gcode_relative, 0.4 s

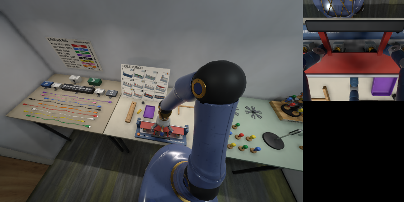R 332 148 97, 0 0 -100, 50 87 -1, 93, tips 0 -60 146, 54 34 147, -33 21 147. Base. Camera 15 165 790, 61 11 -79, 18 -98 0

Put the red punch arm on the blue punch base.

G91 G1 X0.3 Y0.1 Z-5.4 A0.0 B0.0 C0.0 S77.6
